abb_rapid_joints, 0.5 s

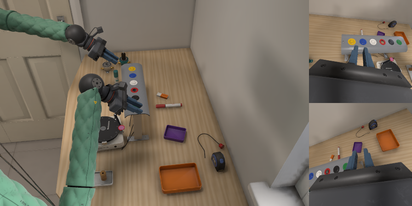R joints 19 23 -43 126 -17 -101 67, 673 -117 266, 72 -29 -63, -43 -90 -8, 20. L joints 27 58 -47 121 38 -40 23, 721 227 253, 66 -47 -58, -58 -81 0, 16. Torso joints 924. Base. Camera 341 -825 1078, 35 61 -71, 88 -48 1
T_ROB_R: MoveAbsJ [19.0,23.2,-43.3,125.5,-16.9,-100.6,67.3], vmax, fine, tool0;
T_ROB_R: g_MoveTo 20.2;
T_ROB_L: MoveAbsJ [26.5,57.7,-47.1,120.6,38.3,-39.5,23.3], vmax, fine, tool0;
T_ROB_L: g_MoveTo 15.7;
Set_torso [923.8];
Set_base [0.0,0.0,0.0];

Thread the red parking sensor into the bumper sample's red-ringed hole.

T_ROB_R: MoveAbsJ [23.8,19.6,-35.1,111.7,-15.7,-100.8,72.9], vmax, fine, tool0;
T_ROB_R: g_MoveTo 34.2;
T_ROB_L: MoveAbsJ [25.1,71.5,-47.2,122.7,49.9,-28.9,17.7], vmax, fine, tool0;
T_ROB_L: g_MoveTo 0.0;
Set_base [0.1,-0.1,0.0];
